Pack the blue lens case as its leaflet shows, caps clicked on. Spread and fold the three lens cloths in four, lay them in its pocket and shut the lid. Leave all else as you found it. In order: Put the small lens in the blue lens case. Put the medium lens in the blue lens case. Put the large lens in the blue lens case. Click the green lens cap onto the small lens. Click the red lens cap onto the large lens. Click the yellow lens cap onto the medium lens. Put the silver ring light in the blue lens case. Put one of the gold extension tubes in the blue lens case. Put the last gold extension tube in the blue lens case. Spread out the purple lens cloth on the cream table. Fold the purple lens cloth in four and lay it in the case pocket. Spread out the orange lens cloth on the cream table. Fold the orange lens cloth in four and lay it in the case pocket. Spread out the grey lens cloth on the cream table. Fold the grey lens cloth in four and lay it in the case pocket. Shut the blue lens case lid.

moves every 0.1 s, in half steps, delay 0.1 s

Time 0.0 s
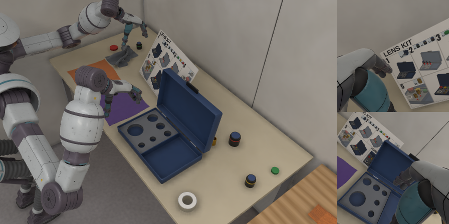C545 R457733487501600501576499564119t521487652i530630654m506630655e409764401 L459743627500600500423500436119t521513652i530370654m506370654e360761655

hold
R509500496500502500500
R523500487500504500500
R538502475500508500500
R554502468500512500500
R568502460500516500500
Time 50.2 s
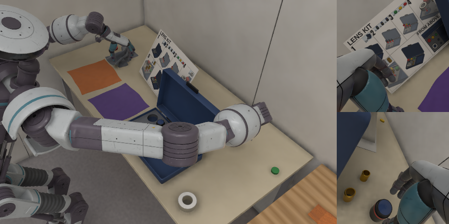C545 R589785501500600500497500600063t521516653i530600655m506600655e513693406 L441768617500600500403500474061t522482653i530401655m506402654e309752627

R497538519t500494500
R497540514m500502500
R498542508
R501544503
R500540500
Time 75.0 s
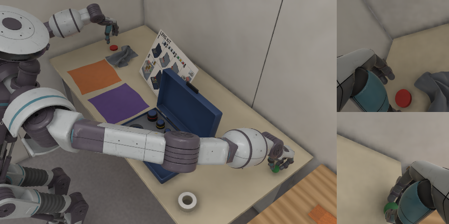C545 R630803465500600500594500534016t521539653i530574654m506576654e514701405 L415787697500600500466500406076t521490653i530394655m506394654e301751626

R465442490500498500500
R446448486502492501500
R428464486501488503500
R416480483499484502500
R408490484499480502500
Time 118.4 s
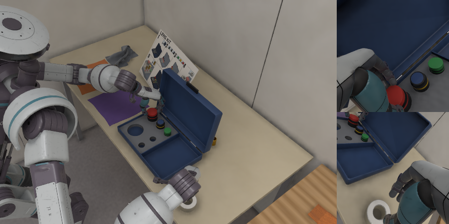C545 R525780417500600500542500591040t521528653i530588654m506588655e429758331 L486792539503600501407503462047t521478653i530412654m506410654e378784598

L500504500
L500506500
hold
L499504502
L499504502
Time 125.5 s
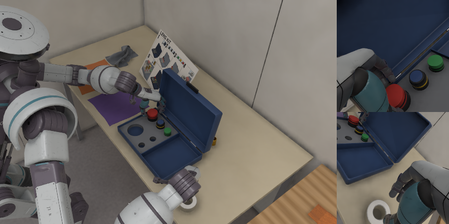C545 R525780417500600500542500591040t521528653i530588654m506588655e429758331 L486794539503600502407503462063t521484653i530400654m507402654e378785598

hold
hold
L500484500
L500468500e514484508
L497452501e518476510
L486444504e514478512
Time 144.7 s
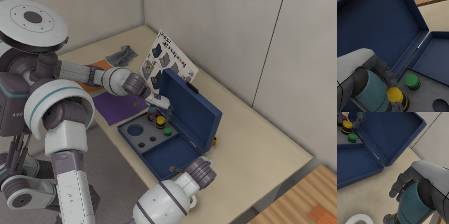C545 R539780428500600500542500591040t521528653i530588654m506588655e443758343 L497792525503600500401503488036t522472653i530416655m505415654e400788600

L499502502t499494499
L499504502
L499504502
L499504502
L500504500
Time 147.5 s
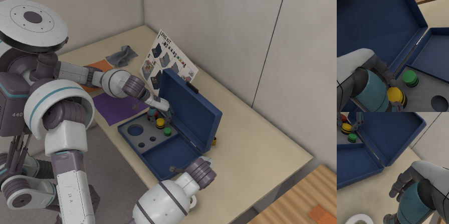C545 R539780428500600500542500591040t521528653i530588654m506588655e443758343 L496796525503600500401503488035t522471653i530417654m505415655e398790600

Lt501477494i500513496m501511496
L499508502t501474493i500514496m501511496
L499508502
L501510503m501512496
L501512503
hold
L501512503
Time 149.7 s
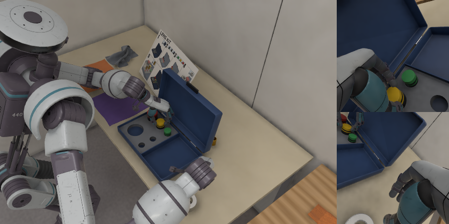C545 R539780428500600500542500591040t521528653i530588654m506588655e443758343 L496796525503600500401503488034t522471653i530418654m505415654e397791600

L499496502t499488498
L499496502i500504499
L500494500t498492499i500502500m501506498
hold
L500496500t499492498
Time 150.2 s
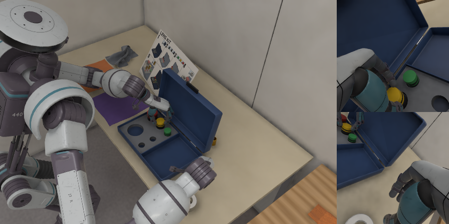C545 R539780428500600500542500591040t521528653i530588654m506588655e443758343 L496796525503600500401503488035t522472654i530418654m505415655e398790600

hold
L500498500
hold
hold
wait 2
L500502500
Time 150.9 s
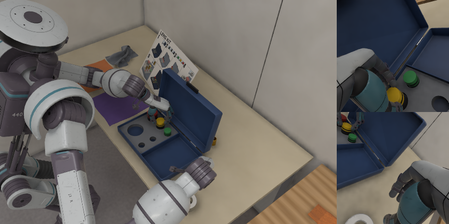C545 R539780428500600500542500591040t521528653i530588654m506588655e443758343 L496795525503600500401503488036t521472653i530417655m506415655e398790600

L500504500
L500506500
L500506500
hold
hold
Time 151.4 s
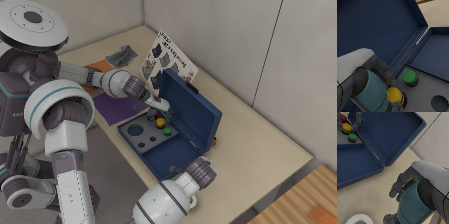C545 R539780428500600500542500591040t521528653i530588654m506588655e443758343 L496796525503600500401503488036t521472653i530417655m506415655e397790600

Lt500494499i500501499m500504498
Lt500498500i500501500m500502500
Lt500501500i500499500m500499500
hold
Lt500501500i500499500m500499500
Li500499500m500499500
Lt500503500i500496500m500497500
Lt500506500i500492500m500494500
Lt500505500
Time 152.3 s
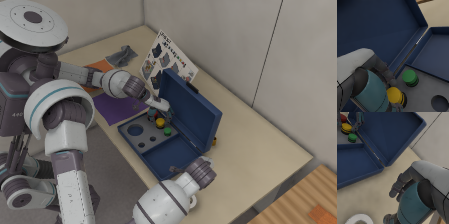C545 R539780428500600500542500591040t521528653i530588654m506588655e443758343 L496796525503600500401503488041t522475653i530415655m505412655e397790600

Lt500501500
Lt500498500
hold
Lt500498500
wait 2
R498502499t500496500i500503500m500503499 L498484499
R495504497t500493500i500507500m500507499 L496466500
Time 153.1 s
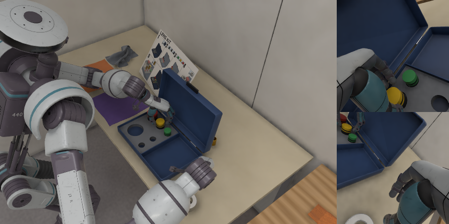C545 R539780428500600500542500591040t521528653i530588654m506588655e443758343 L496796525503600500401503488048t522476653i530408655m505407655e397790600

R492504493500498500500t500490500i500509500m500510500 L492450502e520478509
R489506492t500489500i500510500m500511500 L482444508
R486508492500498500500t500489500i500511500m500511500 L464448524501498503500
R486508492500496500500t500489500i500511500m500511500 L445462538500496504500
R487508491t500489500i500511500m500511500 L434472550501496503500
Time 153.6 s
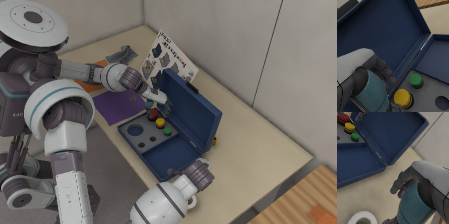C545 R537781426500600500541500591066t521515653i530601655m506602654e439759343 L492784527503600500401503487048t522476653i530408655m505407655e400786603

R487510491500498500500t500489500i500511500m500511500 L428478556500496504500e446490544
R486512492500498500500t500488500i500511500m500510500 L434480562500494504500e440488547
R488512493i500508500m500508500 L442484569501492503500e435488544
R490512492499498502500 L453490577501492503500e428488545
R490512492497496501500 L460492585499494502500e423484545
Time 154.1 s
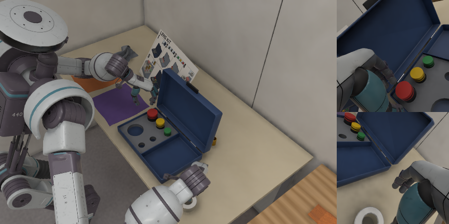C545 R533784424500600501539499592101t521497653i530619655m506618654e435761343 L475778543501600500402501482048t522476653i530408655m505407655e385784614

R489514494 L464492590499494502500e421482544
R489516494500498500500 L464494590501492503500e419480540
R491516495 L465492588502492501500e418476537
R491516495500498500500 L467492589500492500500
R491516495 L467494589500492500500
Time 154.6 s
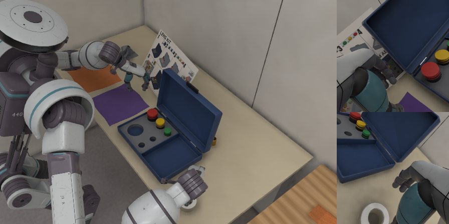C545 R530788422500600500537500593104t521496653i530620655m506620654e431762342 L465776566500600500403500476048t522476653i530408655m505407655e363779625

R493516496500498500500 L465494588500492500500
R493518496 L465494588502492501500
R493518496500498500500 L466492586502494501500
R493516496 L472494576500494500500
R495512497 L476494564500494500500
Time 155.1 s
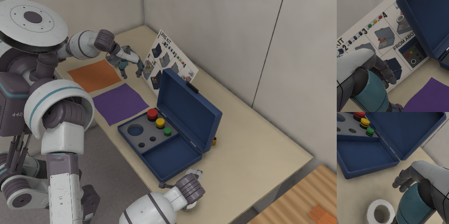C545 R528792421500600500535500594104t521496653i530620655m506620654e428764343 L456774588500600500405500470048t522476653i530408655m505407655e340772632

R496508498 L481496547
R498506499500498500500 L486498534500498500500
L493500517500498500500
R500502500
hold
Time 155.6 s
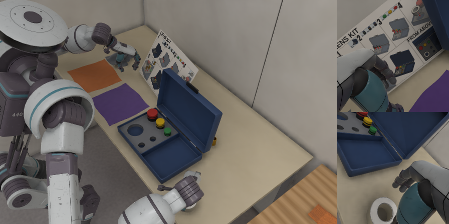C545 R527795421500600500534500594104t521496653i530620655m506620654e426765343 L451773602500600500406500466048t522476653i530408655m505407655e329767633

hold
hold
hold
R500502500t500503500i500497500m500496500
R500508500m500499500
R500512500t501515501i500490501m500495500
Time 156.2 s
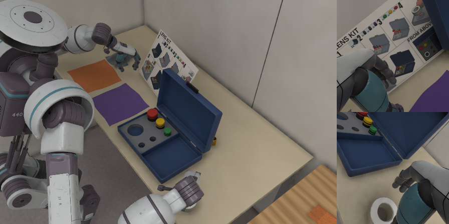C545 R527795421500600500534500594103t521497653i530619655m506620654e426765343 L451773602500600500406500466048t522476653i530408655m505407655e329768633

R500512500t500501500i500499500m500498500
R498510499t500507500i500495500m500496500
R498510499t500494499i500503499m501500500
R498512499m500501500
R500512500m500501500
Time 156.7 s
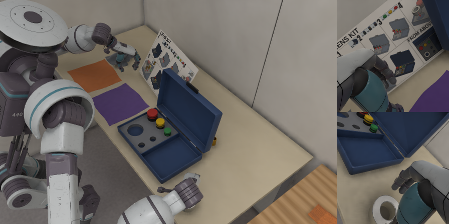C545 R527798421500600500534500594091t521503654i530614655m506615654e425766343 L451773602500600500406500466048t522476653i530408655m505407655e329768633

R500512500t500498500
R500510500
R498510499
R498512499
R500512500
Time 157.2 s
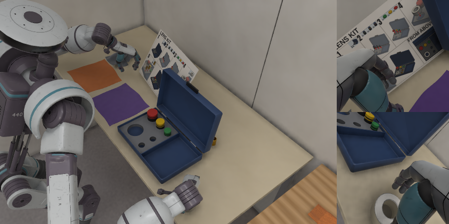C545 R527801421500600500534500594096t521500653i530616654m506616654e424766344 L451773602500600500406500466048t522476653i530408655m505407655e329768633

R499510502
R499510502
R498512499
R498512499
R498508499
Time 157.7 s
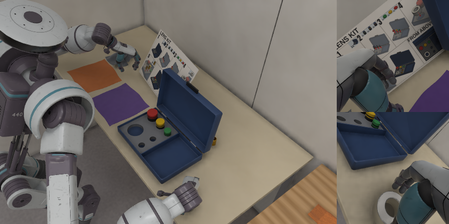C545 R527805421500600500534500594096t521500653i530616654m506616654e424767344 L451773602500600500406500466048t522476653i530408655m505407655e329768633

R500504500
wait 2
Ri500498500m500499500
Rt500504500i500494500m500496500
Rt500505500i500494500m500495500
Ri500494500m500495500
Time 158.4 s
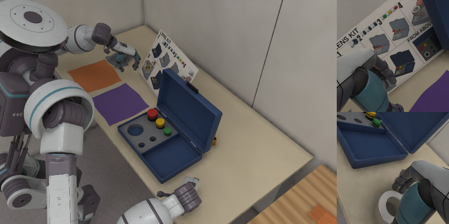C545 R526806421500600500534500594095t521500653i530615654m506616654e423768344 L451773602500600500406500466048t522476653i530408655m505407655e329768633

Rt500504500i500494500m500495500
Rt500504500i500494500m500495500
Rt500504500i500494500m500495500
Rt500504500i500494500m500495500
Rt500504500i500500501m500495500
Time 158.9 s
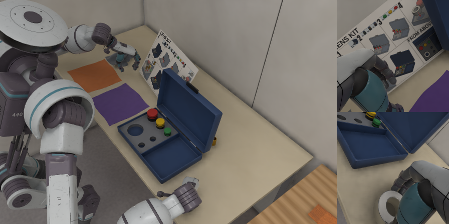C545 R526806421500600500534500594078t522507653i530604654m506607654e423768344 L451773602500600500406500466048t522476653i530408655m505407655e329768633

Rt500499500i500501500m500495500
Rt500499500m500499500
Rt500505500i500495500m500499500
Rt500514500i500492500m500498500
Rt501519499i500489499m500495499
hold
Rt501518499i500488499m500493499
hold
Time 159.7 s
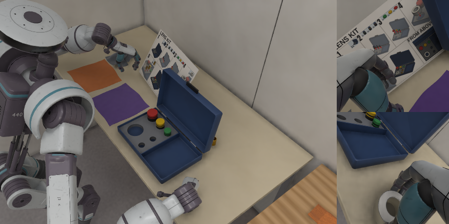C545 R526806421500600500534500594073t521510653i530602654m506603654e423768344 L451773602500600500406500466048t522476653i530408655m505407655e329768633

hold
R500488500
R499472502
R500456509
R501444519
R501442539500496500500
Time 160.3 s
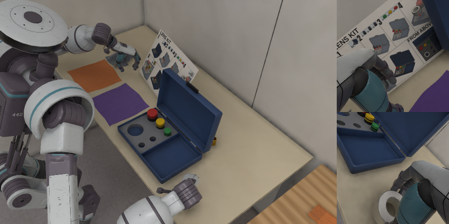C545 R526799422500600500534500594072t521510653i530602654m506603654e424766344 L451773602500600500406500466048t522476653i530408655m505407655e329768633

R501448560499494502500
R503456574499492502500
R501460582500492500500
R498466588500492500500
R497472589500492500500e576464507
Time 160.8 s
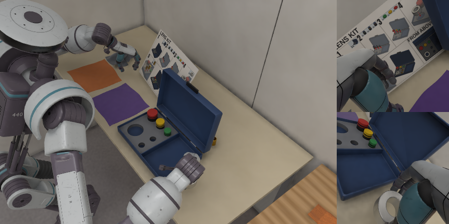C545 R527786440500600499528501596072t521510653i530602654m506603654e439761344 L451773602500600500406500466048t522476653i530408655m505407655e330768633

R498482592503490499500e577460510
R497492594503490499500
R495498584502492501500
R496498571502492501500
R497500555503494499500
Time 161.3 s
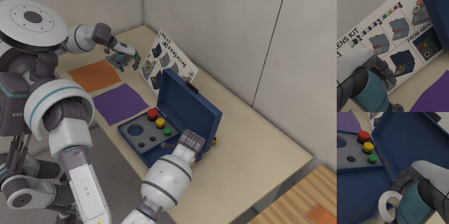C545 R526783464499600499520501598072t521510653i530602654m506603654e461750347 L451773602500600500406500466048t522476653i530408655m505407655e329767633

R497500539
R499500522503498499500
R500498509
hold
hold
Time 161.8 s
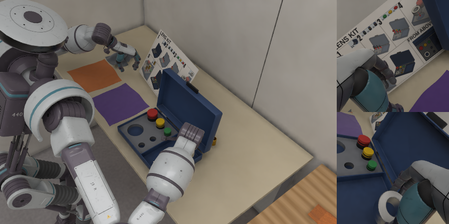C545 R525783472500600500517500598072t521510653i530602654m506603654e469744349 L451773602500600500406500466048t522476653i530408655m505407655e329767633

hold
L501500503
R500500500
L501500503 B499499501
R499500502 L501500503 B498498502
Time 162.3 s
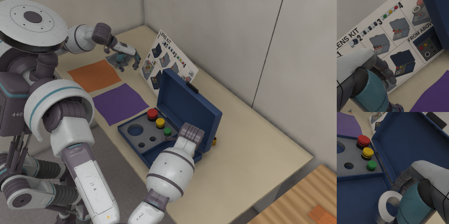C545 R525783472500600500517500598072t521510653i530602654m506603654e469744349 L451773602500600500406500466048t522476653i530408655m505407655e329767633

R499498502500502500500 L503498504 B498497502
R499498502 L504498505500502500500 B498496502
R498500504 L504500505 B498496502
R498500504 L505502507 B497495503
R498498504500502500500 L504500509 B496495504
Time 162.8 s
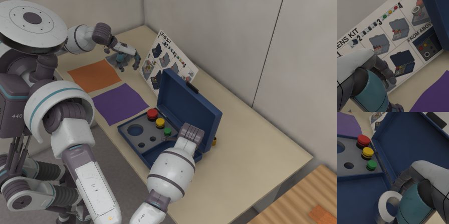C545 R526783472500600500517500598072t521510653i530602654m506603654e471744348 L451773602500600500406500466048t522476653i530408655m505407655e329767631

R497498505 L504498509500502500500 B496494504
R497498505500502500500 L504498509 B496494504
R497500505 L508500511500502500500 B496493505
R497500505500502500500 L509502512 B495493506
R498500508 L507500513500502500500 B494492506
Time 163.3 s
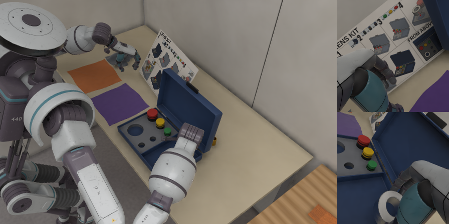C545 R525783472500600500517500598072t521510653i530602654m506603654e474743346 L451773602500600500406500466048t522476653i530408655m505407655e327767627

R496498507500502500500 L507498513 B494491506
R496498507500504500500 L507498513501504498500 B494491506
R498500508 L510500515 B494491506
R498500508501502498500 L509502516500502500500 B493490507
R497498510501502498500 L509502516500502500500 B493489507
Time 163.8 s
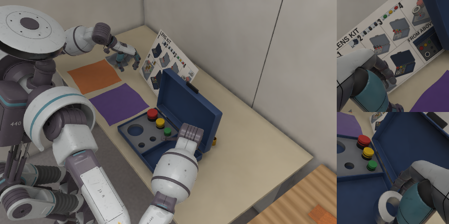C545 R525783472500600500517500598072t521510653i530602654m506603654e479742344 L451773602500600500406500466048t522476653i530408655m505407655e325766621

R496498507500504500500 L509500516500504500500 B493489508
R496498507 L511498517 B493489508
R496500511500504500500 L511500517500504500500e506492506 B492488508
R496500511 L510502519 B492488508
R497498510500504500500 L512500520502502501500 B492487509
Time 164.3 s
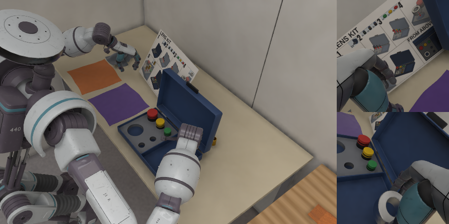C545 R525783472500600500518500598072t521510653i530602654m506603654e485741340 L451773602500600499406500466048t522476653i530408655m505407655e323766613

R497498510 L513498518500504500500 B491487509
R496500511500504500500 L514500521500504500500 B491487509
R494500511 L512500520501504498500 B491487509
R494498511500504500500 L511500522501504498500 B491486509
R496498511500504500500 L513500523500504500500 B491486510
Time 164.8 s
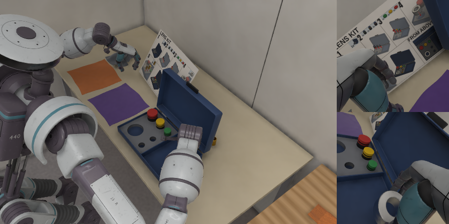C545 R525783472500600499517501598072t521510653i530602654m506603654e493738338 L451773602500600500406500466048t522476653i530408655m505407655e322765605

R496500511501504498500 L514500521 B491486510
R496500511503504499500e509482505 L514500521500504500500 B491486510
R495498513502504501500e510484503 L513500523 B490485510
R495498513500504500500 L513500523501504498500 B490485510
R496498511500504500500 L514500521501504498500 B490485510
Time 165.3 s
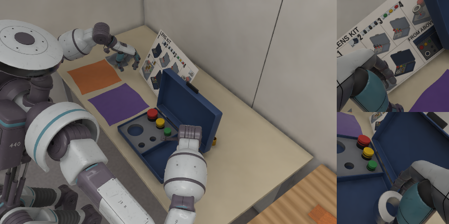C545 R525783472500600500517500598072t521510653i530602654m506603654e502734335 L451773602500600500406499466048t522476653i530408655m505407655e321764595

R494500511500504500500 L514500521500504500500 B490486510
R496500511500504500500 L514500524500504500500 B490486510
R495500513500504500500 L514500524500504500500 B491485510
R495498513500504500500 L513500523500504500500 B491485510
R498498512501504498500 L515500522500504500500 B490485510
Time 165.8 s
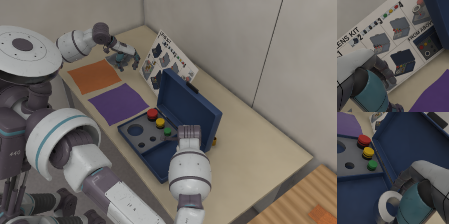C545 R525783472500600500517500598072t521510653i530602654m506603654e512730333 L451773602500600500406500466048t522476653i530408655m505407655e322764585

R496500511501504498500 L514500524 B490485510
R494498511500504500500 L513500523501504498500 B490486510
R496498511500504500500 L511500522 B491486510
R495498513500504500500 L511502522500504500500 B491486510
R495500513502504501500 L514500521500504500500 B491486510
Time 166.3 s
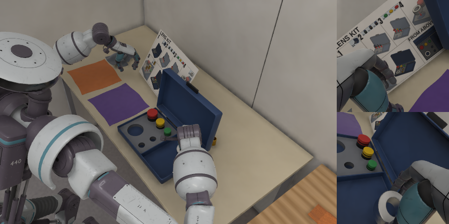C545 R525783472500600500518500598072t521510653i530602654m506603654e522725332 L450773602500600500406500466048t522476653i530408655m505407655e323764575

R496500511502504501500 L515498522502504501500 B491486509
R495500509500504500500t502518499i499488499 L512498520502504501500 B491486509
R495498509 L512500520 B491487509
R496498511500504500500 L512502520501502498500 B491487509
R496500511 L511500522501504498500 B492488509
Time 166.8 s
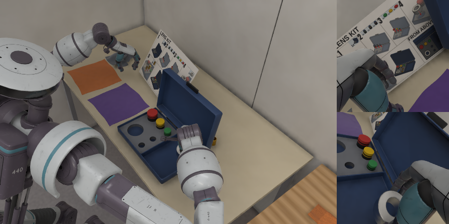C545 R525783472500600500517500599072t522510653i530602654m506602654e532719333 L451773602499600500406499466048t522476653i530408655m505407655e325763566

R497500510500504500500 L510500519500504500500 B492488509
R497500510 L511500517500504500500 B492488508
R497498510500502500500 L511500517 B492488508
R495498509500504500500 L511498517500502500500 B493489508
R495500509 L509500516500502500500 B493489507
